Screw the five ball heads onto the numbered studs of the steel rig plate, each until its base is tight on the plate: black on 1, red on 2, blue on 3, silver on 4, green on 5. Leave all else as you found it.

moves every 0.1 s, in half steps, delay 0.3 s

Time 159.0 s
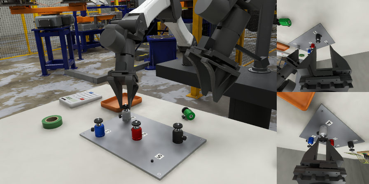C521 R487578419482581444597504475024 L541560388452586482531497405044

R503518500496620492500
R504514495497580495500
R505516497498534496500
hold
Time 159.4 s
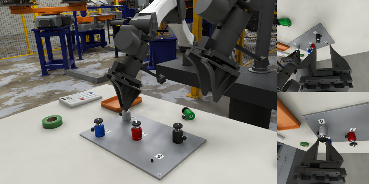C521 R486578420447581474541498409024 L541560388452586482531497405044

R506516492
hold
hold
R506516499501452498523
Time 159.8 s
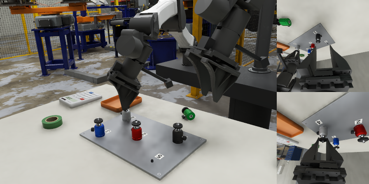C521 R486578420443581487519497402024 L541560388452586482531497405044

R507518508504402498500
R509506507505372504500
R498478493495372509500
R492480488495370509500
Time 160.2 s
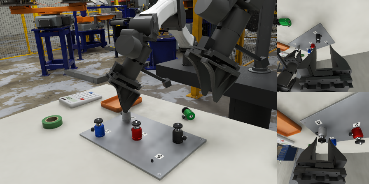C521 R486579420445582482528498404037 L541560388452586482531497405044

R493494492498372509500
R492496488498374509500
R490492484495390509461
R496496492498472503500
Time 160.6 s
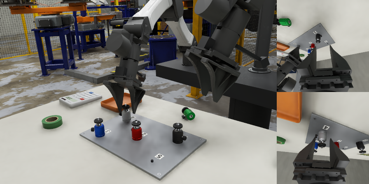C521 R488581421482582447596503471047 L541560388452586482531497405044

R507504508502562494500
R494500508498616493500
R493500505495632493500
R496508505495632493500
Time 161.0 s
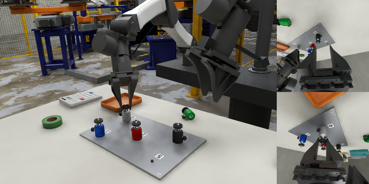C521 R488578419508581442597507523024 L541560388452586482531497405044

R499520507499632492500
R502518504496630492500
R501512498496614492523
R500506497497530498500
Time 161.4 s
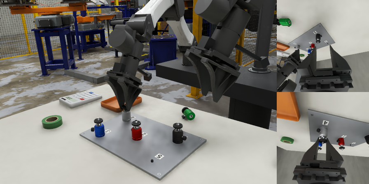C521 R487578420462581455577501436024 L541560388452586482531497405044

R500502500502438501500
R508502506506384505500
R502492504504372508500
R497492500501372508500
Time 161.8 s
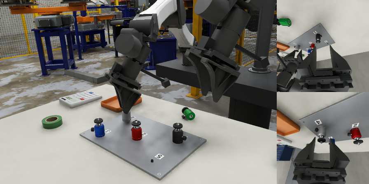C521 R486579419447581475539497408047 L541560388452586482531497405044

R495494496498372509500
R493488492498372509500
R491488485497388510461
R496494492499472504500
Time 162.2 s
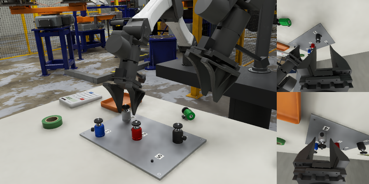C521 R487582421481582446595502470047 L541560388452586482531497405044

R508508509502562494500
R493502509498616493500
R494502508495632493500
R498510506496632492500
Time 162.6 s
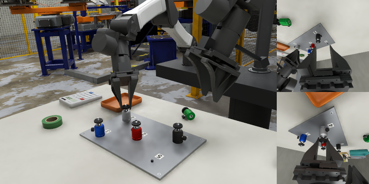C521 R488578419505581442598506517024 L541560388452586482531497405044

R499522507499632492500
R501522506497630490500
R500516500496612492523
R500508500498530496500
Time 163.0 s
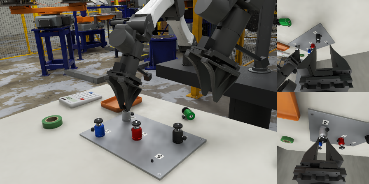C521 R487578419461580455576501435024 L541560388452586482531497405044

R502504504502440501500
R507500508506384505500
R502490504504370508500
R495490496499372507500
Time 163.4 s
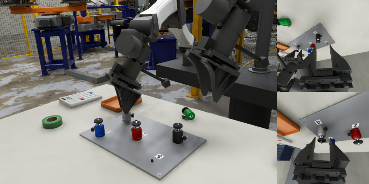C521 R486579420447581475539497408047 L541560388452586482531497405044

R495494493499374507500
R493490489498374509500
R491490485497390510461
R498498496499470504500
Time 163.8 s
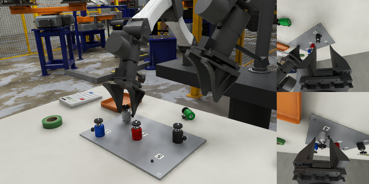C521 R487582421482582446596502471047 L541560388452586482531497405044

R508508509502562494500
R506508515500616487500
R505494507495626491500
R498490499495628496500
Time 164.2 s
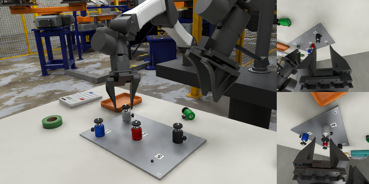C521 R486578418503580441598508515047 L541560388452586482531497405044

R499500502497630498500
R498500499495626496500
R497496495495620496500
R498494493497580500500
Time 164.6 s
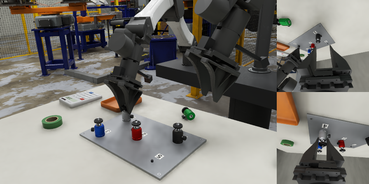C521 R487581420463582456576500435027 L541560388452586482531497405044

hold
hold
hold
R497488498501452506520
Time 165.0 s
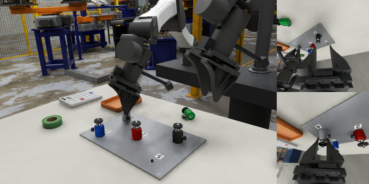C521 R487581420446583486519496402027 L541560388452586482531497405044

R498484506502402507500
R500478500500372510500
R496472489497368510500
R492486491498370509500
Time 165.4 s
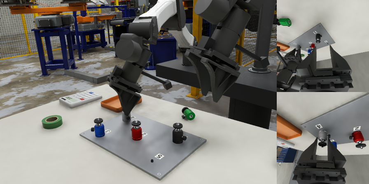C521 R487582421449583479536499407044 L541560388452586482531497405044

R496504499502374507500
R494500495501374508500
R492494488498388509461
R499494494499470504500
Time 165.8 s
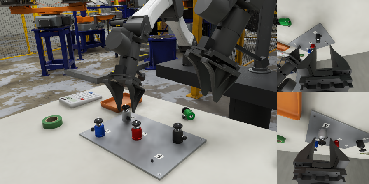C521 R487580421481582446596502471047 L541560388452586482531497405044

R509504507501562496500
R494498508498616496500
R493496505495628493500
R496504505497630495500
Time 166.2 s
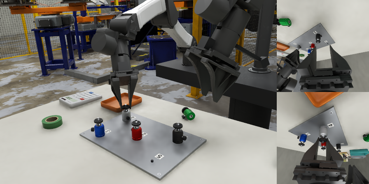C521 R488578419505581442599506516024 L541560388452586482531497405044

R501516506498630493500
R502518504496628492500
R501512498496612492523
R501504498498530496500
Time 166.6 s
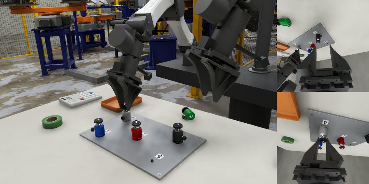C521 R487578420461581455576500435024 L541560388452586482531497405044

R502500501502438501500
R505498497502384507500
R504500498502370507500
R504512501505368507500
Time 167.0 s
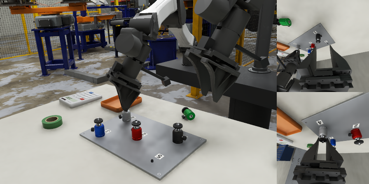C521 R486578421447582476538498408024 L541560388452586482531497405044

R505518504506368505500
R500510497504372508500
R494500488501388508461
R498496493499470504500
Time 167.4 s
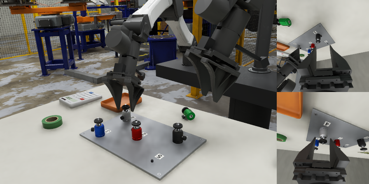C521 R487579420480581445595503470047 L541560388452586482531497405044

R505500507499562494500
R494496511497616495500
R494494508495630493500
R497502508495630493500
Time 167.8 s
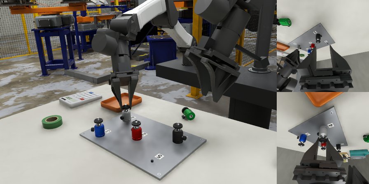C521 R488578419504581442599506516024 L541560388452586482531497405044

R501514508499630492500
R503516505497630490500
R502510501496612492523
R500504500498530496500
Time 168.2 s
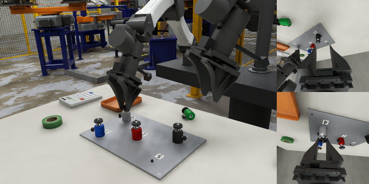C521 R487578419461580455576501435024 L541560388452586482531497405044

R502498501502438501500
R506498502505386504500
R503492502502374507500
R498492499501372508500
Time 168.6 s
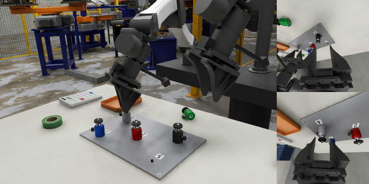C521 R485578420447581475539497408047 L541560388452586482531497405044

R496494499501370508500
R492488491498372509500
R490488484495388509461
R498496493498472503500
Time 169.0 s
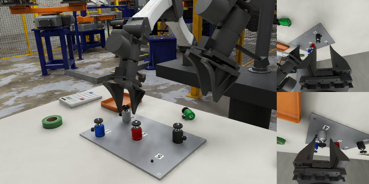C521 R487581421481583447595502470047 L541560388452586482531497405044

R507508511502562494500
R493502509499618494500
R492500507495632493500
R495508506497632495500
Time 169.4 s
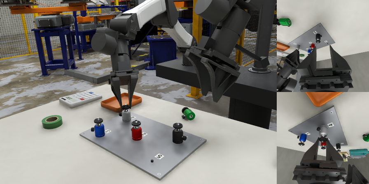C521 R488578419505581442598506517024 L541560388452586482531497405044

R499520507498632493500
R502522504497630490500
R501516498496622492500
R502514497497580495500
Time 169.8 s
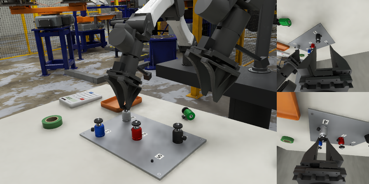C521 R487578420462581455577501436024 L541560388452586482531497405044

hold
R507516495501508498500
R503512492
hold
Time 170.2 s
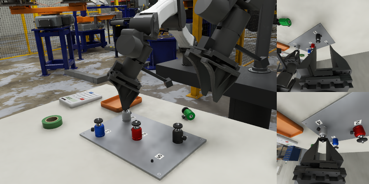C521 R486578420444581486519496402024 L541560388452586482531497405044

R502512494500492500523
R503514500503450500500
R505516509504402501500
R505496509502376504500
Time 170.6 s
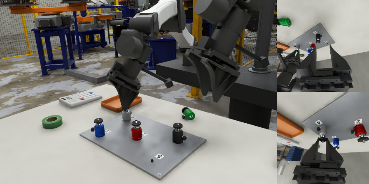C521 R486578420444582487518497402024 L541560388452586482531497405044

R492470494495370509500
R487472487494370511500
R492492494498372509500
R493492492500374510500
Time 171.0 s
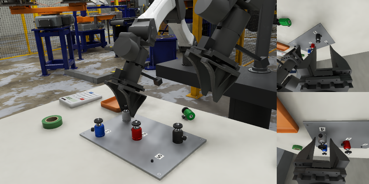C521 R488583422462583460573500432047 L541560388452586482531497405044

R492490484498390509461
R499494492498472503500
R507506508501562493500
R494500508497616495500
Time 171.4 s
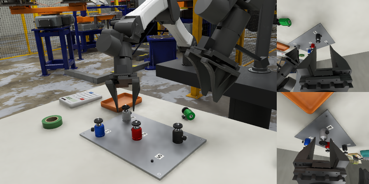C521 R486579419502581441599507513046 L541560388452586482531497405044

R493498505495630493500
R495508506498632493500
R499520507499630492500
R502520504497630490500
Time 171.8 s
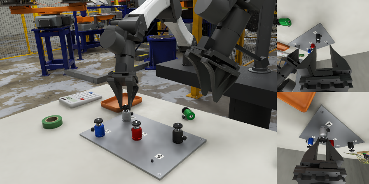C521 R487579419483581444597503475024 L541560388452586482531497405044

R500514500496614492523
R500506500498532496500
R502502501502438501500
R506500505503384505500
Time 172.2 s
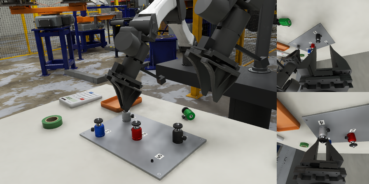C521 R486579420448581474542498409024 L541560388452586482531497405044

R502490501501370508500
R497490498500370510500
R495492493500374510500
R495488491500372510500
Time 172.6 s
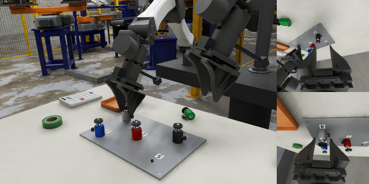C521 R487582421462582458574500432047 L541560388452586482531497405044

R491488485498390509461
R497496495499472502500
R507510511501562493500
R494504511498616493500
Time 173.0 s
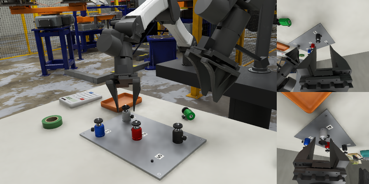C521 R486579419502581441599507513047 L541560388452586482531497405044

R494502508498630493500
R497510508498630493500
R500522510499632492500
R502522507497630490500
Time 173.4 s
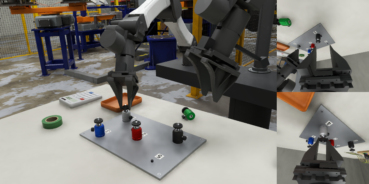C521 R487578419482581443597504475024 L541560388452586482531497405044

R502516501496614492524
R502510501498530496500
R502504504503438500500
R507502508506384505500
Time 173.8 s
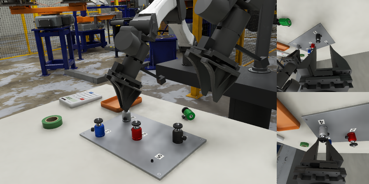C521 R486578420450581469551499414024 L541560388452586482531497405044

R502490504504372508500
R497490498501372508500
R495490493498388509460
R496482492495470506500
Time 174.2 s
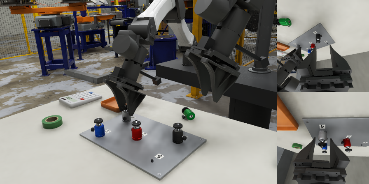C521 R487582421462582458574500433048 L541560388452586482531497405044

R497482490494562501500
R496496499495616496500
R496506499495628496500
R494502495495630496500
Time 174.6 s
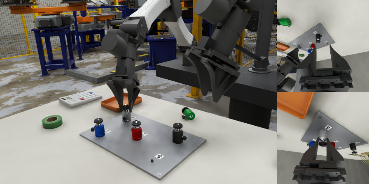C521 R488581420486582444598503480026 L541560388452586482531497405044

R492496491494622498500
R492496491493582502500
R491496493496536505500
hold
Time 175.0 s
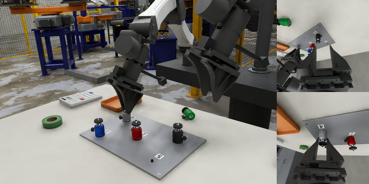C521 R488581421450583475542498409026 L541560388452586482531497405044

hold
R492492497498454506521
R492490504501404506500
R494482501498374509500
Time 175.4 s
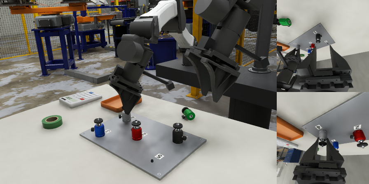C521 R488581421446583488519498402026 L541560388452586482531497405044

R490470490494372511500
R492482491495370509500
R497500498501370508500
R495500496501374508500
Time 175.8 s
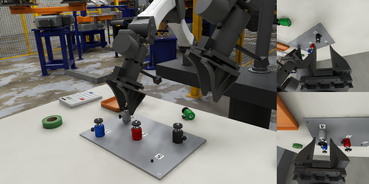C521 R487581421461583459573500432047 L541560388452586482531497405044

R492494488498388509461
R496494492499464504500
R508504506501550496500
R494500508498600496500
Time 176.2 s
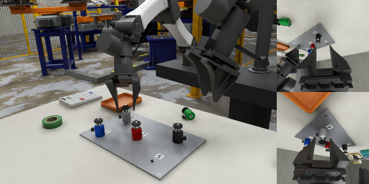C521 R486579420502581441599507512047 L541560388452586482531497405044

R493498505497614495500
R495506506498616493500
R498518512500616490500
R503522510501582493500
